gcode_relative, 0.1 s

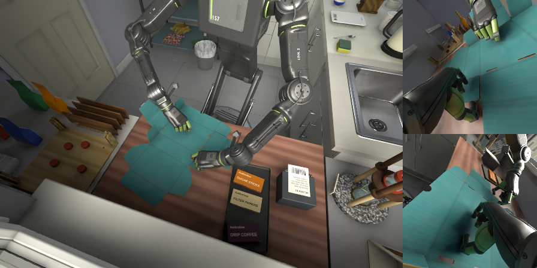R 440 -28 -1, 2 2 -100, 10 100 2, 28, tips 17 17 106, 16 78 107, 6 44 74, -10 40 66, -22 39 60. L 554 167 2, 7 -17 -98, -33 92 -19, 30, tips 16 -16 107, 16 -77 107, 6 -44 74, -10 -40 66, -21 -39 60. Base. Camera 851 352 770, -47 -30 -83, -53 85 -1

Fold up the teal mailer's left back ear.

T1 G91 G1 X0.0 Y0.0 Z0.0 A0.0 B0.0 C0.0 S29.8
T2 G91 G1 X0.1 Y-0.8 Z-0.3 A0.0 B0.0 C0.0 S29.8
M100 (base) -0.3 0.1 0.1
